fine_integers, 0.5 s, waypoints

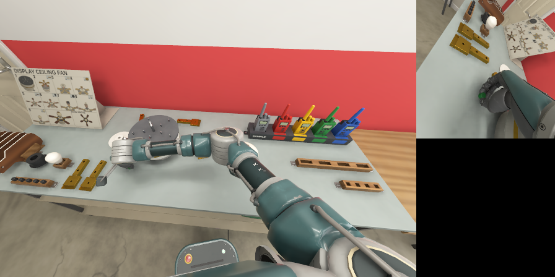R 485 287 817, 12 -7 -99, 57 82 1, 4, tips 14 38 124, 25 60 126, 6 53 124, -10 40 63, -21 39 57. Base. Head -9 50. Camera 129 -13 1375, 63 -10 -77, -16 -99 0
48522,28654,81702,8980,28660,-530,373,1399,3812,12433,2453,6044,12643,570,5327,12429,-979,3987,6291,-2090,3889,5666,0,0,0,-1606,8741

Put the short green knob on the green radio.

48029,28733,84202,9171,28602,-625,0,1730,5357,11861,2211,4744,12189,565,5046,12302,-970,4038,5771,-2073,3971,5262,3,-16,0,-1600,8742
